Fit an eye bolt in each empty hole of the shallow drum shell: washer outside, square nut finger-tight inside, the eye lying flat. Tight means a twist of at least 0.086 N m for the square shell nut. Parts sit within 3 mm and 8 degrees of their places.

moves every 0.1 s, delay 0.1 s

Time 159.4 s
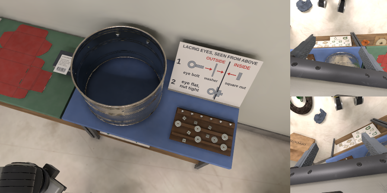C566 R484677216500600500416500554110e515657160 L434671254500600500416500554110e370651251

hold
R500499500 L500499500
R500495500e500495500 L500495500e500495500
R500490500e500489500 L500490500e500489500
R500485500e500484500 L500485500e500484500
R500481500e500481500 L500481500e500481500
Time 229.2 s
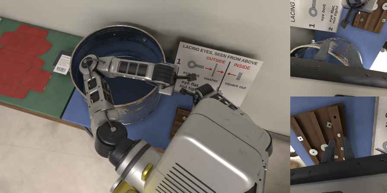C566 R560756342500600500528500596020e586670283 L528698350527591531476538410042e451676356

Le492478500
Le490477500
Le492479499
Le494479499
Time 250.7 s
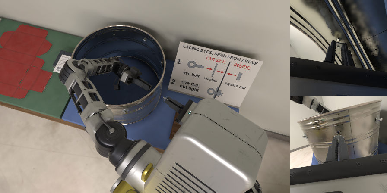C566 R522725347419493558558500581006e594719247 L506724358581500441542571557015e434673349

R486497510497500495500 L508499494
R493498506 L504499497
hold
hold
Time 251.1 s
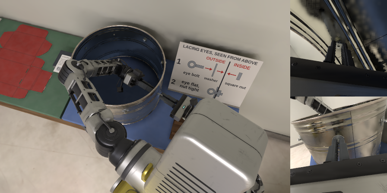C566 R517724350419500558558500581006e594715254 L509724356581500442541571558015e433672349

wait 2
R499500500
R497501501
R496501503
R496500503
R496499503
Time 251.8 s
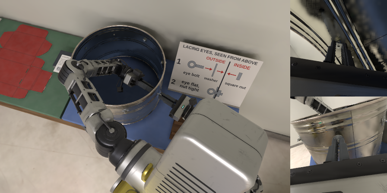C566 R516725351419500558558500581006e593715255 L509724356581500442541571558015e433672349

R495500503
R495500503
R495500503
R496500503
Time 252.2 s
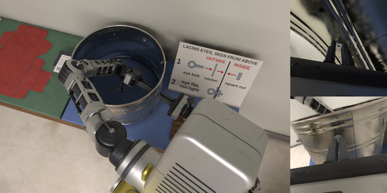C566 R514724352418500558558500582006e591715257 L509724356581500442541571558015e433672349

R496500503
hold
R500500500
hold
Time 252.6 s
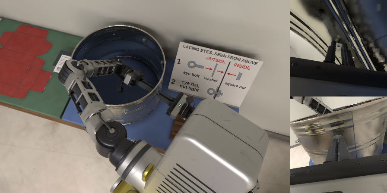C566 R513724353419500558558500581006e590715257 L509724356581500442541571558015e433672349

hold
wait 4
L501500500
L502501499
L503501498
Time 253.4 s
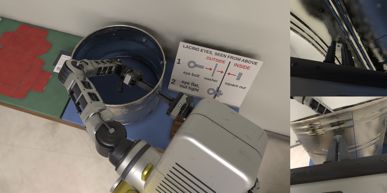C566 R513724353419500558558500581006e590715257 L509724356581500442541571558015e433672349

L503500498
L503499498
L503499499
L503500498
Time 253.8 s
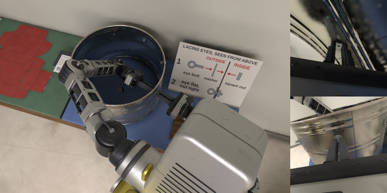C566 R514724353419500558558500581006e590715257 L510724355581500442541571558015e433672349

L504500497
R500500500 L499500500
hold
hold
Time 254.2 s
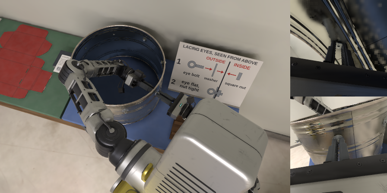C566 R514724353419500558558500581006e590715257 L511724355581500442541571558015e433673349

R500500500 L500500500
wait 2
R500500500481500514500 L500500500516500489500
R500500500461500527500 L501500499532500478500
R500500500454499531500 L501500499538501474500
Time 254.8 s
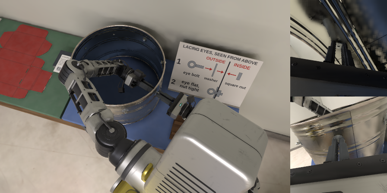C566 R514724353419499558558514581006e591714257 L511724355581500442546562564015e433673349

R499500500454500532500 L501500500538501474500
R499500501454500532500 L500500500538500473500
R499500501454499531500 L500499500538500473500
R500500501454499531500 L501499500538500474500
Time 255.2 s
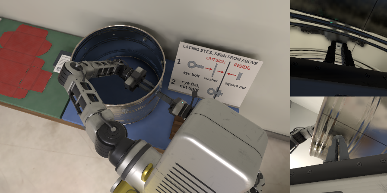C566 R514724353419499558526589537006e594709261 L511724355581500442558487581015e432675347

R500501500454500532500e506486508 L501500499537500474500e500500500
R500501501453500532500 L501500499537500473500
R500501501453500531500 L501499500538501473500
R499501501454500531500 L500499500538500474500
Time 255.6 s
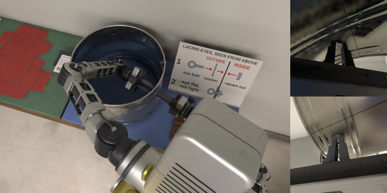C566 R514724353419499558483596478006e596704263 L511724355582500442543433560015e432675347

R499501501454500531500 L500499500538500473500
R499501501454499531500 L501499500538500473500
R500501500454499531500 L501499499537500473500
R499501500453500531500 L501499499537500473500e500500500
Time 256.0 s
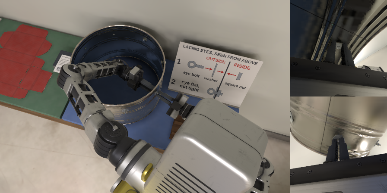C566 R514724353418499558447542426006e597699266 L511724355582501442508401510015e431676346

R499501501453500531500 L501499500538500473500
R499501501454500532500 L501499500538501473500
R499501500454500532500 L501499499538500474500
R499501500454499532500e497485509 L501499499537500473500
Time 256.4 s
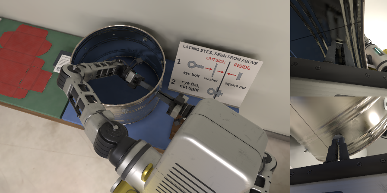C566 R514724353419499558450449430006e598692270 L511724355581501442465421450015e430677346

R499500500454499531500 L500499500537500473500
R499501501454500531500 L501499500538500473500
R499501500457500530500 L500499500535500475500
R500500499473500518500 L500499500521501484500
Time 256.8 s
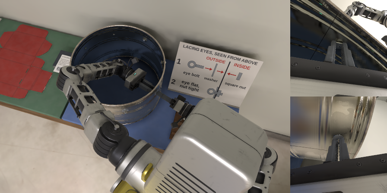C566 R514724353419500558484404476006e597687273 L511724355582500442445471422015e430678345

R502501498491500506500 L499499501507500494500
R502501498
hold
L498499502500500500500
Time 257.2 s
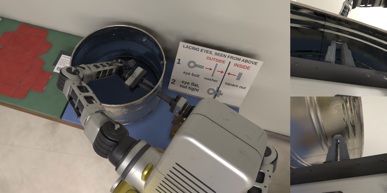C566 R514724353419499558501400500006e597686273 L511724355581500442442495419015e430678345

hold
L500500500
hold
hold
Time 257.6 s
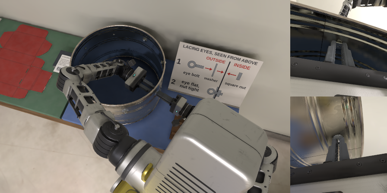C566 R514724353419499558500400499006e597686273 L511724355581500442442495419015e430678345

hold
L500500500500500500500
hold
hold
hold
L500500500
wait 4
R499500501 L499499501500500500514
R497500501 L497499502499500500500
R497500501 L498499502
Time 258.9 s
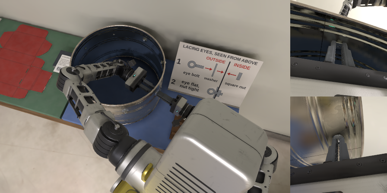C566 R514725353419499558500400499006e597686274 L511724355581500442442495419029e430678345

R499499501503500498500 L499500501496500502500
R500499501520500486500 L500500500480500513500
R500500501538500474500 L500500500463500526500
R500500500546500468500 L500500500456500531500
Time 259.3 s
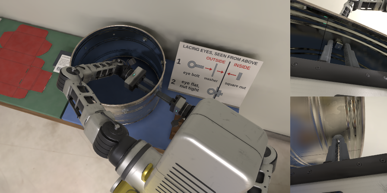C566 R513724353419500558491401487006e597687273 L510724355581499442443479420029e430678345

R499500500547500467500 L500500500454500532500
R499500500547500467500e501511494 L500500500454500533500
R500500500547500467500 L500501500454500533500
R500500500548500467500 L500501500454499532500
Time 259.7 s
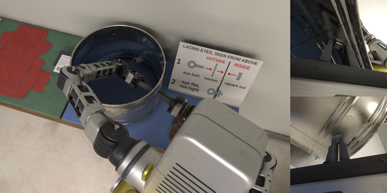C566 R513724353418500558448458426006e598694269 L511724355581500442477408467029e430677346

R500500500548500467500 L500500500453499532500e503496503
R500500501547501468500 L500500500453500533500
R500500501547501468500 L500500501454500532500
R500500500548500467500 L500500500454500532500
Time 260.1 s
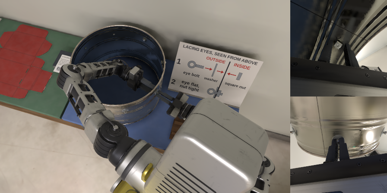C566 R514724353419500558445533423006e597699266 L511724355582500442520406527029e431676346

R500500500548500467500 L500500500454500532500
R500500500547501468500 L500500500453500533500
R500500500547501468500 L500500500453500533500
R500500501547501467500e497510495 L500500500454500532500e503496503
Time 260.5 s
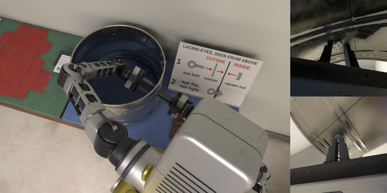C566 R513725353419500558480594472006e596705263 L511724355581500442554464576029e431675347

R500500501547500467500 L500500500454500532500
R500499500548500467500 L500500500454500532500
R500499500545501470500 L499500499457500530500
R500500500527501481500 L500500500473500518500
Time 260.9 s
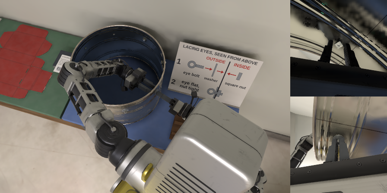C566 R513724353418500558530586542006e594709260 L511724355581500442551547572029e432674348

R500500500509500494500 L500500500490500506500
hold
R500500500500500500500 L500500500
hold
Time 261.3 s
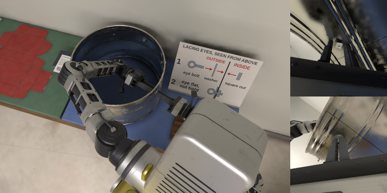C566 R514724353419499558543567561006e592712259 L511724355581500442541571557029e432674348

L500500500500500500471
hold
hold
R500501501
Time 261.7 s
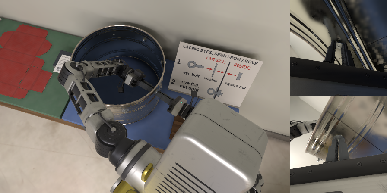C566 R513724353419500558543567561006e593712259 L511724355581500442541571557015e432674348

R500501501496500502500 L500500500504500498500
R500501501480500514500 L500500500520500487500
R500501500462500526500 L500500500537500474500
R500501500453500531500 L500500500545500469500e500500500
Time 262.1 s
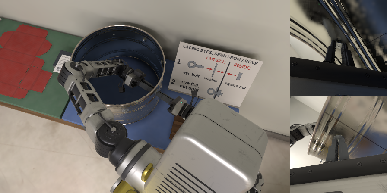C566 R514724353419499558536578552006e593711260 L511724355581500442547559566015e432674348

R500501501452500532500 L500500500546500468500
R500500501453500532500 L500499500546500468500
R500501500452500532500 L500500500546500467500
R500501500452500533500 L500500500547500467500
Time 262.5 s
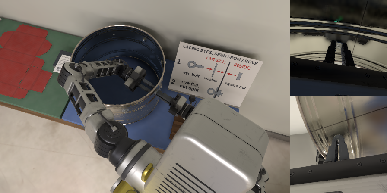C566 R513724353419500558483596476006e596704263 L511724355581501442555469577015e432675347

R500501500452500533500 L500499500547500467500
R499500500452500533500e504484510 L500499500546500467500
R499501500453500532500 L500499500546500467500e499500500
R499501500453500532500 L500499500546500467500
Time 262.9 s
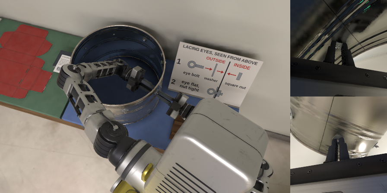C566 R514724353419500558446537425006e598698267 L511724355581501442522407530015e431676346

R499500500452500533500 L500499500546500467500
R499501500452499533500 L500499500545500467500
R499501500453499533500 L500499500546500467500
R499501500453500532500 L500499500546500467500
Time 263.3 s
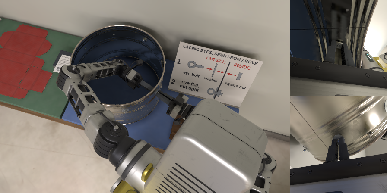C566 R514724353419499558449452428006e598692270 L511724355581501442474411463015e430677345

R499501500452500532500 L500499500546500467500
R499501500452499533500 L500499500546501467500
R499501500456500531500e495486508 L500499500543501469500e501501501
R499501500473500519500 L500499500526500481500
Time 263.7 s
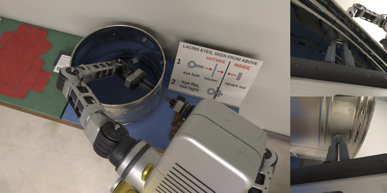C566 R514724353419499558483404476006e597688272 L511724355582501442446466423015e429678345

R499501500490499506500 L500499500509500493500
hold
hold
L500499500499501499515
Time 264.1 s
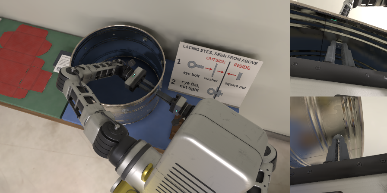C566 R514724353419500558501400500006e596685274 L511724355582501442442495418015e429678345

L500499500499501499513
L500500500500500500500
hold
hold
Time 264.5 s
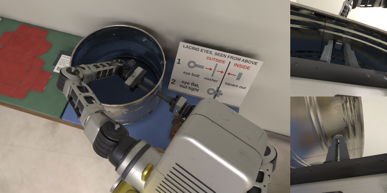C566 R514724353419500558501400500006e596685274 L511724355581500442442495419028e430678345

hold
R499501499504500497500 L500501500497500503500
R499501499521500485500 L500501500480500514500
R499501499539500473500 L500500500463500526500
R499499500546500468500 L500500500455500531500
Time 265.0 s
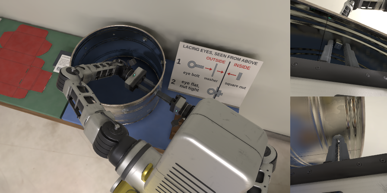C566 R514725353419500558491401487006e597687273 L511724355581500442443479420028e430678345

R500500500547500467500 L500500500454500532500
R500500500548500467500 L500500501454500532500
R500500500548500467500 L500500500453500533500e502495502
R500500500547500467500 L500500500453499533500
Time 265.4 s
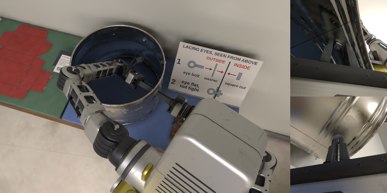C566 R513725353419500558450448430006e598693270 L511724355581500442471413459028e430678346

R500500501547500468500 L500500500454499532500
R500500501548500468500e499512494 L499501500454500532500
R500500500548501467500 L500500500454500532500
R500500500547501467500 L500500500453500532500e503496503
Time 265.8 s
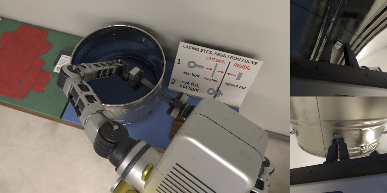C566 R513725353418499558445533423006e597699267 L511724355582500442519406527028e431676346

R500500500547500467500 L500499500453500532500
R500500500547500467500 L500500500454500533500
R500500500548500467500 L500501500454500533500
R500499500548500467500 L500500500454500532500
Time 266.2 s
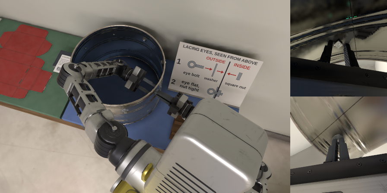C566 R513725353419500558480594472006e596704263 L511724355582500442554464576028e431675347

R500500500547500468500 L500500501453500532500
R500500500547500468500 L500500500453500532500
R499500500544501470500 L500500500457500530500e503496503
R499499500528501481500 L500500500474500519500
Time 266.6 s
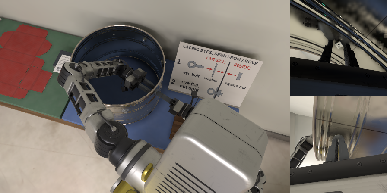C566 R514724353418500558529586542006e594710260 L511724355581500442551547572028e432674347

R500499500 L500499500491500506500
hold
hold
R500500500500500500500 L500500500500500500471
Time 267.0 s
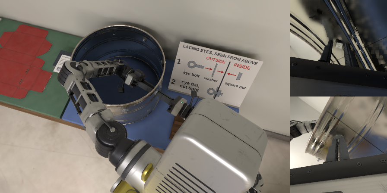C566 R513724353419500559543567560006e593712259 L511724355581500442541571558028e432673348

hold
hold
hold
R500501501497500502500 L500500500503500498500
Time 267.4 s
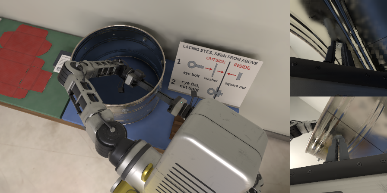C566 R513724353419499558543567561006e593712259 L511724355581500442541571558015e433673348

R500501501480500514500 L500500500520500486500
R500501500461500526500e507487508 L500500500537501474500
R500500500453500532500 L500500499545501469500
R500501500453500533500 L500500500546500468500
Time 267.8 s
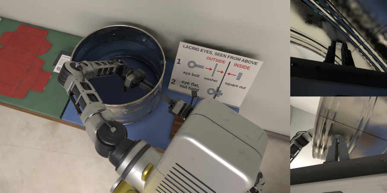C566 R513724353419499558526589537006e594709260 L511724355581500442553542574015e432674348

R500501500453499532500 L500500500546500467500
R500500501452499532500 L501499500546500467500
R500500500452500533500 L501499500546500467500e499500499
R500501500453500533500 L500500500546500467500
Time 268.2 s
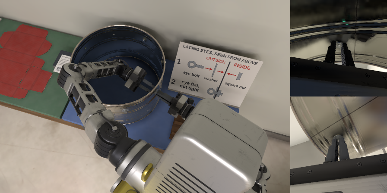C566 R513724353419500558476592467006e596704264 L511724355581500442553458574015e431676347

R500501500453499532500 L501500500546500467500
R499501500452499532500 L500499500546500467500
R499500500452500533500e501483510 L500499500546499467500
R499501500452500533500 L501499500546500467500
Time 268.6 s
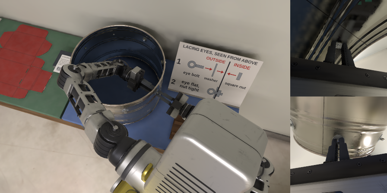C566 R514724353419500558444527422006e597699267 L511724355581500442516404522015e431677346

R499501500453499532500 L501499500547500467500
R499501500453499533500 L501499500546500467500
R499501500452499533500 L501499500546500467500e500500500
R499501499452499532500 L501499500546500467500
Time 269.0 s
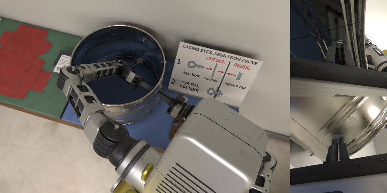C566 R514724353419499558453443433006e597692270 L511724355581501442468416455015e430678345

R499501499452500532500 L501499500546500467500
R499501500455500530500 L500499500543500469500
R499501500473499519500 L500499500526500481500
R499501500491500507500 L500499500509500493500
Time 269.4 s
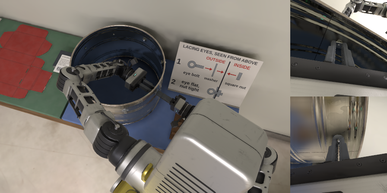C566 R514724353419500558494400492006e597687273 L511724355581500442443485419015e430678345

hold
hold
L500499500499500500515
L501499500499500500514
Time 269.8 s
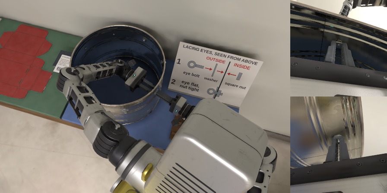C566 R514724353419499558501400500006e596686274 L511724355581501442442495419015e429679345

hold
hold
hold
hold
R499499500503499497500 L499501500497500502500
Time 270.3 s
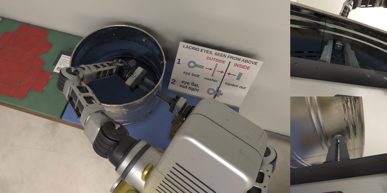C566 R513725353419499558501400500006e596687273 L511724355581500442442495419029e429679345

R499500500520500486500e500501499 L499500500481500513500
R500500500538500474500 L500500500463500526500
R500500500546500468500 L500500500455500532500
R500500501548500467500 L500500500454500532500
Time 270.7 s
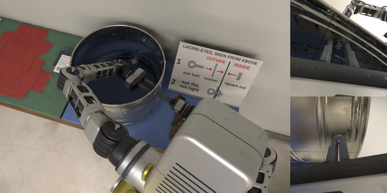C566 R513724353419499558480406471006e597688273 L511724355581500442447461425029e430678345

R500500500548500467500 L500500500454499532500
R500500500548501467500 L500501500454500533500e502496503
R500500500547501467500 L500500500453500532500
R500500500547500467500 L500499500453500532500
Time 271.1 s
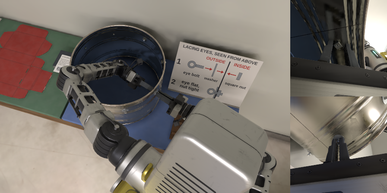C566 R513724353419500558445469423006e598694269 L511724355581500442483405475029e430677346

R500500500547500467500e498510495 L499500500454500533500
R500500500547500467500 L500501500454500533500
R500500500548500467500 L501500500454500532500
R500500500548500468500 L500500500454500532500
